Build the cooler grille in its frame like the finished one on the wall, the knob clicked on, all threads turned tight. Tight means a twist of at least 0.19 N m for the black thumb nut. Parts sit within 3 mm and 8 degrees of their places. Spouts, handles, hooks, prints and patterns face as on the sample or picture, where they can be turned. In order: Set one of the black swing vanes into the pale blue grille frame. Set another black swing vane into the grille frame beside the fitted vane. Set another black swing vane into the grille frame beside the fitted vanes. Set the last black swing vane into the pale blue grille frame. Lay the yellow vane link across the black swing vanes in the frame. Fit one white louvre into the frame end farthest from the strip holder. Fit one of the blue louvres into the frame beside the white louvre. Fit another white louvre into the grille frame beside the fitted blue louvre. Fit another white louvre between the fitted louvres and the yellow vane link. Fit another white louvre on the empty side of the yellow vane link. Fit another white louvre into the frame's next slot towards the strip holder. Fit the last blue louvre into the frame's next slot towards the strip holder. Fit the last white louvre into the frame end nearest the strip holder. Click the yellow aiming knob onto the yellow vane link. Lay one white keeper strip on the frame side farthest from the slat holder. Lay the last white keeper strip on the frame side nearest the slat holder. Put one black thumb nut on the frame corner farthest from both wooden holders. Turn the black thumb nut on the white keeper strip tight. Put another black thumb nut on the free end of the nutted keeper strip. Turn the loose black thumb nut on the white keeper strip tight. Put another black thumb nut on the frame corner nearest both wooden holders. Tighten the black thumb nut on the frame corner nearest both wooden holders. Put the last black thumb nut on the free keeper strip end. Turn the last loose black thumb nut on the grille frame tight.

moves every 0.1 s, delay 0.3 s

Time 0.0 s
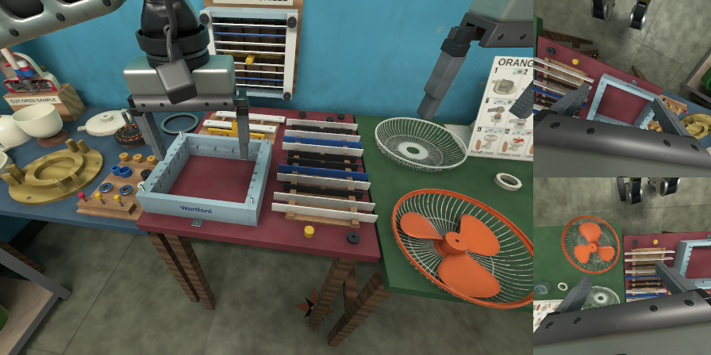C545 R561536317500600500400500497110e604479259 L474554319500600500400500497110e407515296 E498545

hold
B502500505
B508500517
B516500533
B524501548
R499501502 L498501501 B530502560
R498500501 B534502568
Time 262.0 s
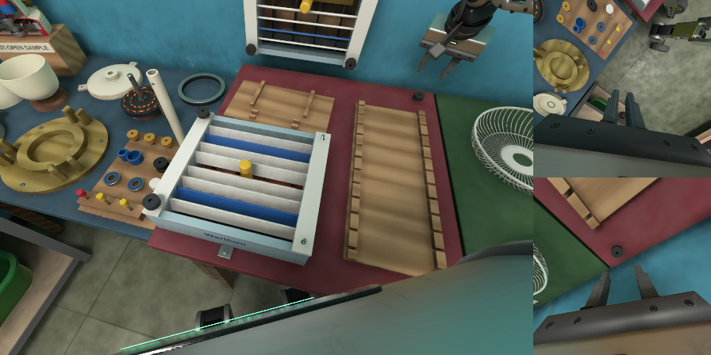C557 R601589387518594528417499556042e602519303 L395541287500600500523500403013e368515227 E487557

R500513500
R499508500
hold
hold
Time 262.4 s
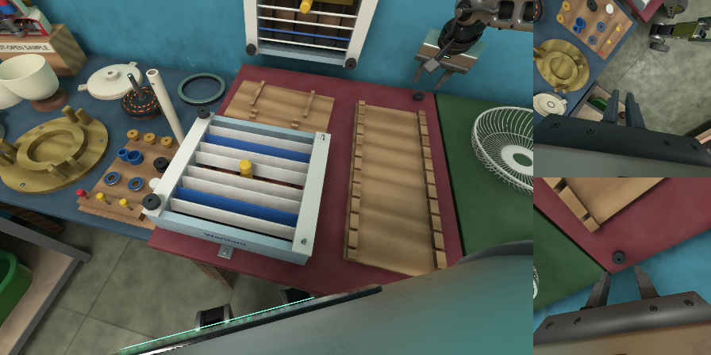C557 R602596388519594528416500555042e601521304 L395541287500600500523500403013e368515227 E487557

hold
R501504498
R501509497
R501515497
R500518498
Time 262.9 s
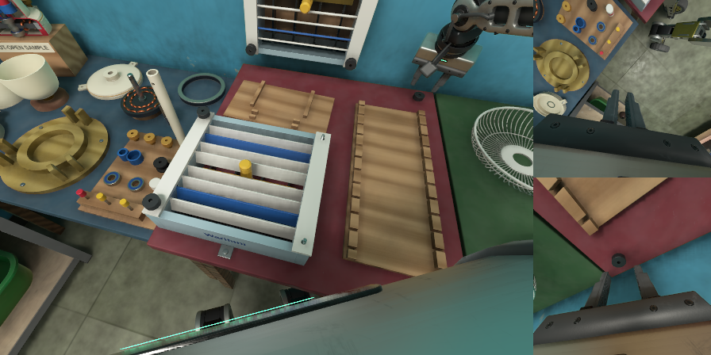C557 R602598388519594528416500555042e600522305 L395541287500600500523500403013e368515227 E487557

R500515499501500500500
R500510500501500500460
R500504500500500500460
R500501500500501500463
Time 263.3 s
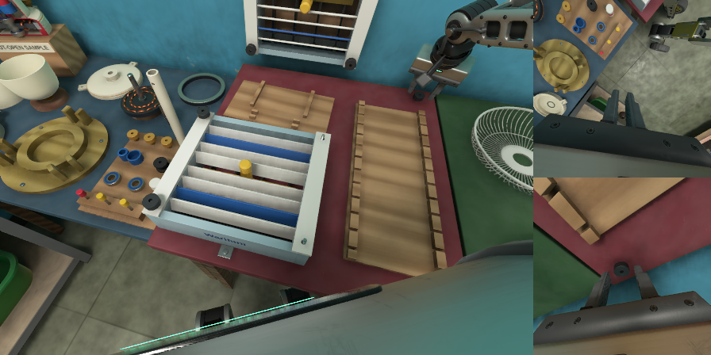C557 R602604387519594528416500555042e600524305 L395541287500600500523500403013e368515227 E487557

hold
R500500500500500500500
hold
hold
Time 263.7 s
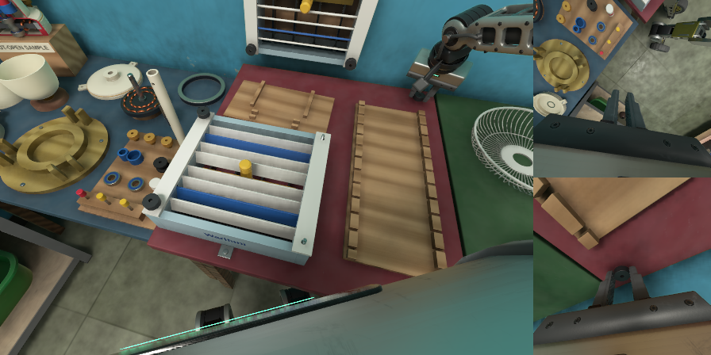C557 R602605387519594529417500556026e600525305 L395541287500600500523500403013e368515227 E487557

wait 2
R500493500
R500484500
R499471499
R496461497
R487456491
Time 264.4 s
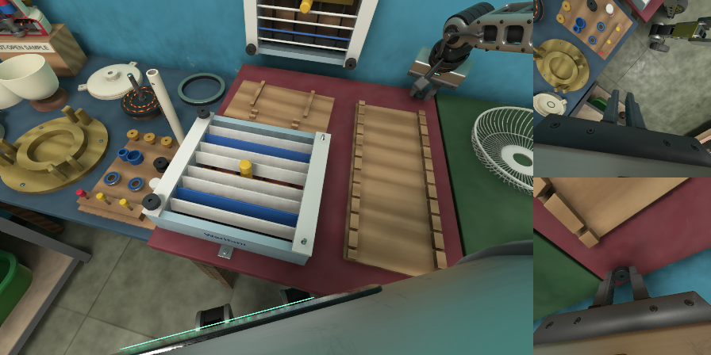C557 R602604387519594529417500555026e600525305 L395541287500600500523500403013e368515227 E487557

R477458484
R467469477e510485487
R460482472e508489489
R456492470e505494493
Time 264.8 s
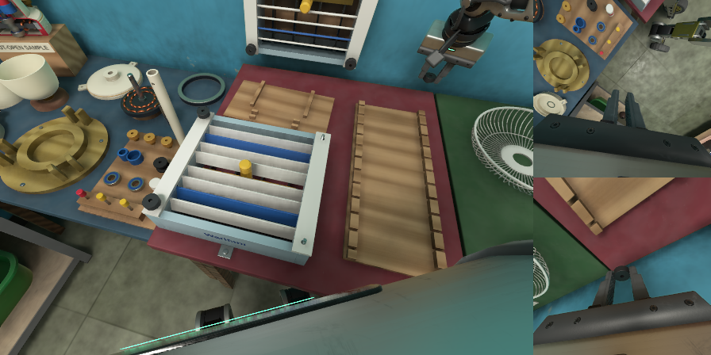C557 R598587384519594529417500555026e604519301 L395541287500600500523500403013e368515227 E487557

R455497469e502496497
R455500469e499495500
R455500469
R455500469
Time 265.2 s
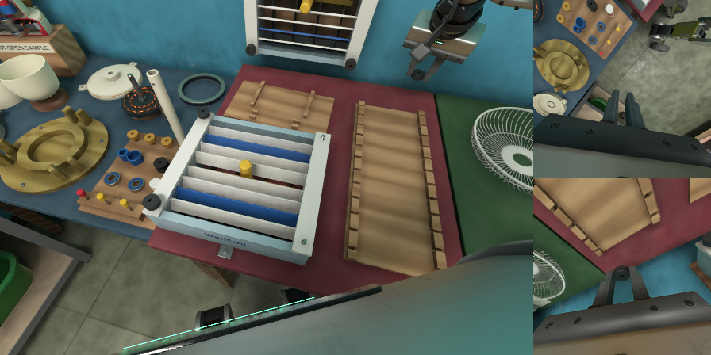C557 R581580372519594529417500555026e608514296 L395541287500600500523500403013e368515227 E487557

R455499469
R455500469
R455500469
R455500468e478490518
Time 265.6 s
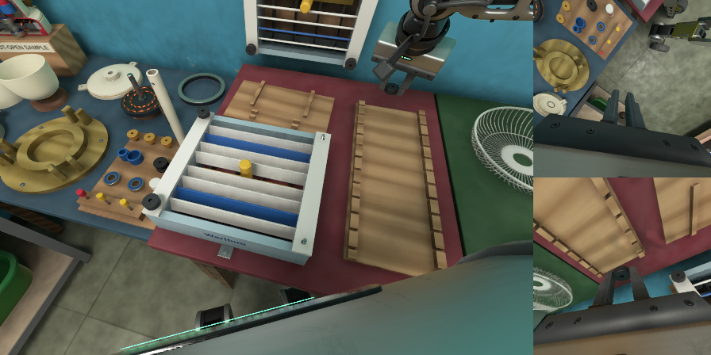C557 R562580359519594529417500555026e606512297 L395541287500600500523500403013e368515227 E487557

R455499469
R456499470
R459501472
R469506478
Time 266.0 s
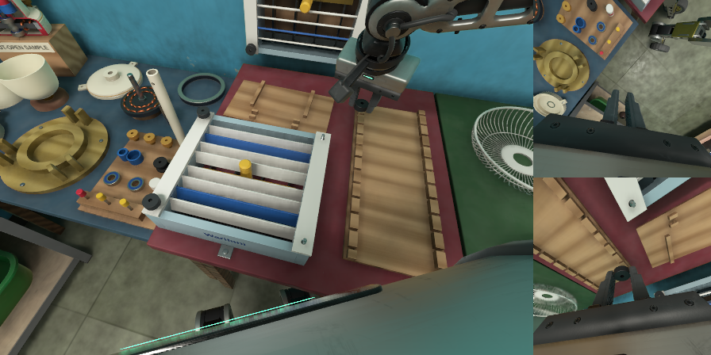C557 R543579346519594529417500555026e599509304 L395541287500600500523500403013e368515227 E487557

R480509486
R491509494
R497506498
R500503500
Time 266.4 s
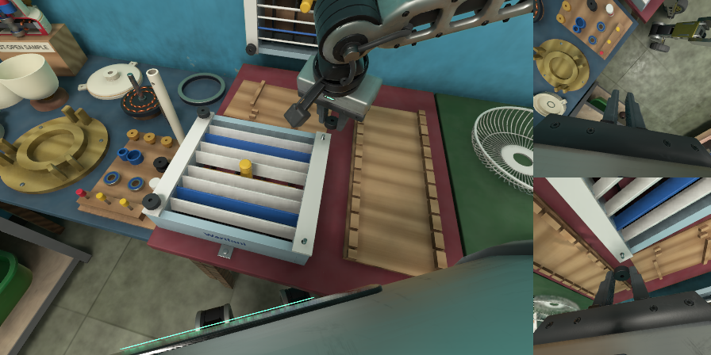C557 R528581335520594529417500555026e587507312 L395541287500600500523500403013e369515227 E487557

hold
hold
hold
R500502502
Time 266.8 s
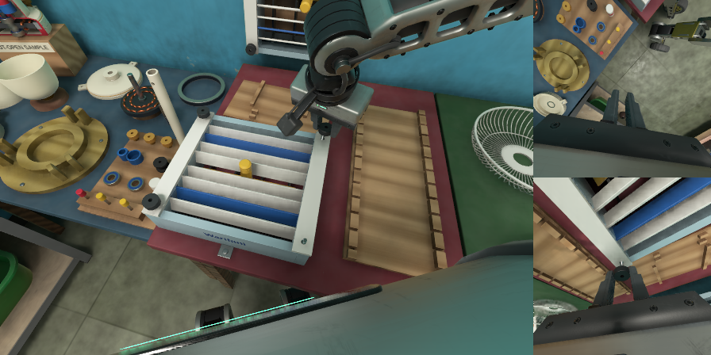C557 R526583334519594529417500555026e584508314 L395541287500600500523500403013e368515227 E487557

R499505503
R499507502
R500507500
R501508500
R501510500
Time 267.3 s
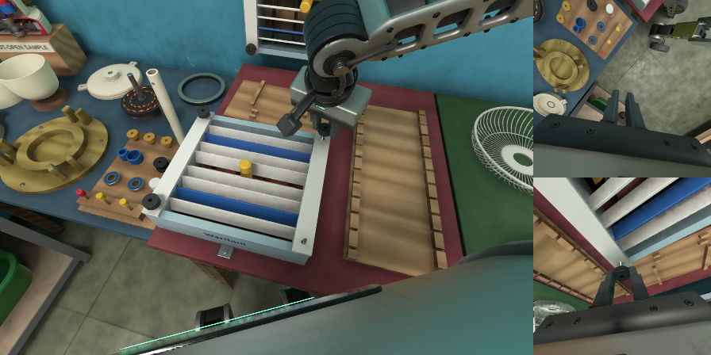C557 R526584335519594529417500555026e584509314 L395541287500600500523500403013e368515227 E487557

hold
hold
hold
R500500500
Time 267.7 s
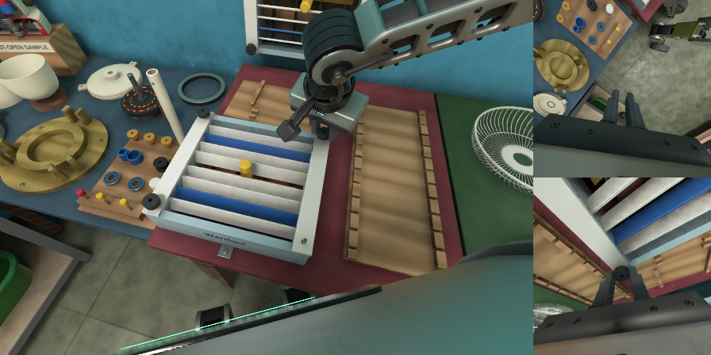C557 R526587335519594529417500555026e583510315 L395541287500600500523500403013e368515227 E487557

hold
hold
hold
R500500501500500500511
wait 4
R500501499499500501500
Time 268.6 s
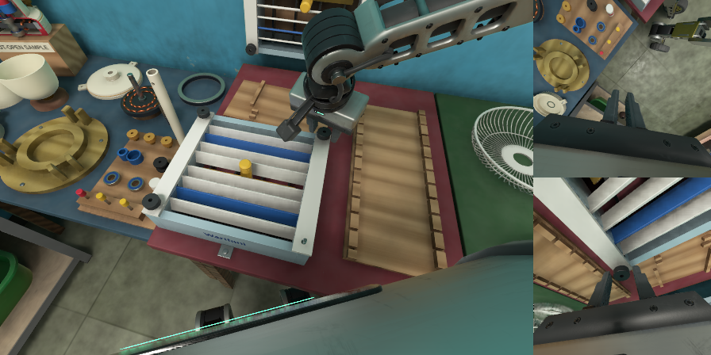C557 R526587335519594529417500555037e583510315 L395541287500600500523500403013e368515227 E487557

R500502500497500502500
R500502500494500504500
R500501500492500506500
R500500499490500507500
R499500499488500508500
